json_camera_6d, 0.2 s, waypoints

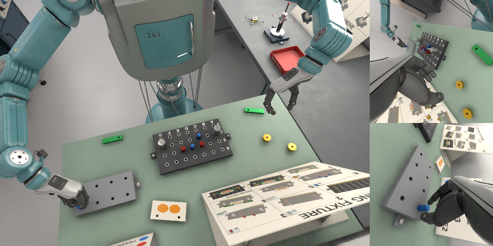R -339 259 641, 0 82 57, 100 5 -8, 12, tips 15 28 124, 16 67 125, 6 43 74. L 312 -48 659, 20 79 58, 98 -18 -10, 38, tips 15 -20 125, 23 -74 125, 6 -73 125. Base. Camera 719, -4 -50 -86
{"right": {"position": [-0.339, 0.259, 0.641], "rotation": [0.097, -0.571, 0.815, 0.995, 0.055, -0.080], "gripper": 0.012, "thumb": [0.015, 0.028, 0.124], "index": [0.016, 0.067, 0.125], "middle": [0.006, 0.043, 0.074]}, "left": {"position": [0.312, -0.048, 0.659], "rotation": [-0.026, -0.588, 0.809, 0.979, -0.178, -0.097], "gripper": 0.038, "thumb": [0.015, -0.020, 0.125], "index": [0.023, -0.074, 0.125], "middle": [0.006, -0.073, 0.125]}, "base": [0.000, 0.000, 0.000]}

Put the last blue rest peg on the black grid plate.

{"right": {"position": [-0.338, 0.263, 0.647], "rotation": [0.097, -0.569, 0.817, 0.995, 0.057, -0.079], "gripper": 0.012, "thumb": [0.015, 0.027, 0.124], "index": [0.016, 0.066, 0.125], "middle": [0.006, 0.044, 0.074]}, "left": {"position": [0.312, -0.048, 0.659], "rotation": [-0.026, -0.588, 0.809, 0.979, -0.178, -0.097], "gripper": 0.039, "thumb": [0.015, -0.020, 0.125], "index": [0.023, -0.074, 0.125], "middle": [0.006, -0.074, 0.125]}, "base": [0.000, 0.000, 0.000]}
